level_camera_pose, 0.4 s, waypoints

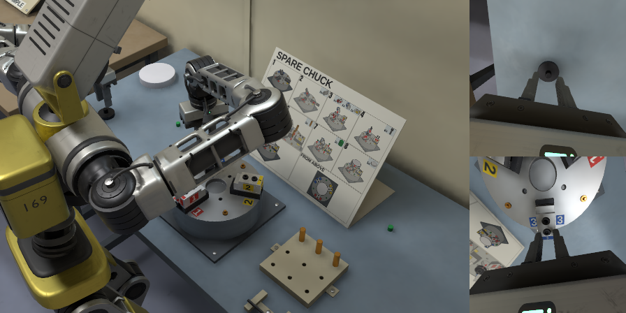R -79 890 1025, 0 100 0, -92 0 -39, 22. L -402 974 1313, -1 100 0, 70 0 -72, 34. Base. Camera 1032, 0 68 74, 100 1 0
R480722506500600500408500461022 L400744578499600500570500428034 B500500500

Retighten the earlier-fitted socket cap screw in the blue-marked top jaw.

R480720506500600501408500461027 L400743578
